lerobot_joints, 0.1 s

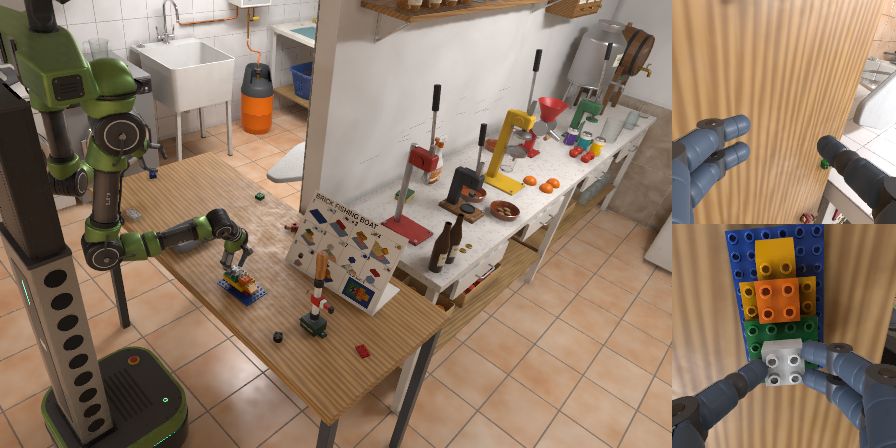R joints 15 -19 115 16 -59 156, 402 -280 84, 0 0 -100, -99 -10 0, 25, tips 0 -21 144, 12 21 146, -12 21 146. L joints 45 -8 99 75 -52 107, 508 420 140, 62 -15 -77, 78 1 62, 51, tips 0 35 145, 12 -34 147, -12 -34 146. Torso joints 816. Base. Camera -400 -1369 1259, 63 52 -58, 70 -71 12
{"right_j1.pos": 15.0, "right_j2.pos": -18.7, "right_j3.pos": 114.5, "right_j4.pos": 15.5, "right_j5.pos": -58.8, "right_j6.pos": 155.7, "right_grip.pos": 20, "right_thumb_x.pos": 0.0, "right_thumb_y.pos": -20.9, "right_thumb_z.pos": 143.9, "right_index_x.pos": 11.5, "right_index_y.pos": 20.9, "right_index_z.pos": 146.3, "right_middle_x.pos": -11.5, "right_middle_y.pos": 20.7, "right_middle_z.pos": 146.4, "left_j1.pos": 44.6, "left_j2.pos": -7.9, "left_j3.pos": 98.8, "left_j4.pos": 75.3, "left_j5.pos": -51.9, "left_j6.pos": 106.9, "left_grip.pos": 41, "left_thumb_x.pos": 0.0, "left_thumb_y.pos": 34.5, "left_thumb_z.pos": 145.5, "left_index_x.pos": 11.5, "left_index_y.pos": -34.0, "left_index_z.pos": 147.0, "left_middle_x.pos": -11.5, "left_middle_y.pos": -33.8, "left_middle_z.pos": 146.4, "t1.pos": 815.8, "forward.pos": 0.0, "left.pos": 0.0, "turn_left.pos": 0.0}

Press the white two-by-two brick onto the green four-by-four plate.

{"right_j1.pos": 15.0, "right_j2.pos": -18.7, "right_j3.pos": 113.3, "right_j4.pos": 15.7, "right_j5.pos": -57.6, "right_j6.pos": 155.2, "right_grip.pos": 8, "right_thumb_x.pos": 0.0, "right_thumb_y.pos": 9.2, "right_thumb_z.pos": 128.9, "right_index_x.pos": 11.5, "right_index_y.pos": -5.4, "right_index_z.pos": 134.9, "right_middle_x.pos": -11.5, "right_middle_y.pos": -6.2, "right_middle_z.pos": 133.9, "left_j1.pos": 44.6, "left_j2.pos": -7.9, "left_j3.pos": 98.9, "left_j4.pos": 75.3, "left_j5.pos": -51.9, "left_j6.pos": 106.9, "left_grip.pos": 41, "left_thumb_x.pos": 0.0, "left_thumb_y.pos": 34.1, "left_thumb_z.pos": 145.5, "left_index_x.pos": 11.5, "left_index_y.pos": -34.0, "left_index_z.pos": 147.2, "left_middle_x.pos": -11.5, "left_middle_y.pos": -33.9, "left_middle_z.pos": 146.4, "t1.pos": 815.8, "forward.pos": -0.1, "left.pos": -0.2, "turn_left.pos": 0.0}
